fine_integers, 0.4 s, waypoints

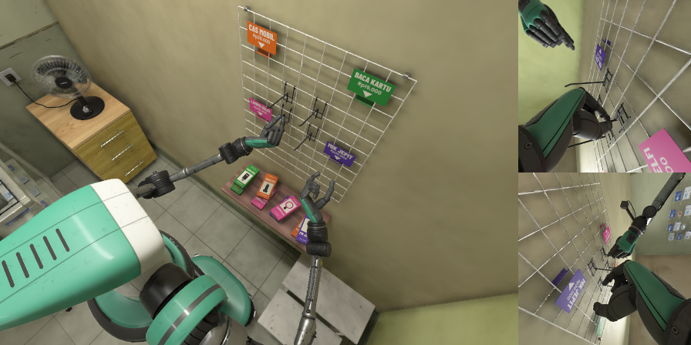R 556 -231 412, 78 4 62, -5 100 0, 23, tips 15 21 125, 15 73 126, 6 44 74, -10 40 66, -21 39 60. L 610 0 486, 78 4 62, -5 100 0, 0, tips 15 -38 124, 16 -53 125, 6 -44 67, -10 -40 59, -21 -40 53. Base. Camera 101 -342 1131, 40 34 -85, 66 -75 1
55605,-23059,41226,-241,9033,474,2277,1538,2052,12458,1536,7306,12561,607,4353,7437,-1003,4020,6628,-2097,3873,5993,61010,13,48633,-238,8996,513,0,1534,-3847,12444,1646,-5268,12548,625,-4361,6666,-953,-3996,5882,-2122,-4006,5321,0,0,0

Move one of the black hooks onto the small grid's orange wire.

55828,-16658,40479,-246,9036,472,2248,1523,2094,12461,1524,7324,12562,602,4337,7493,-1012,4027,6547,-2067,3870,6002,60276,67,49029,-242,8990,511,5,1619,-4592,12224,1770,-4514,12274,626,-4463,6453,-1053,-4168,5729,-2091,-4052,5270,0,-3,0
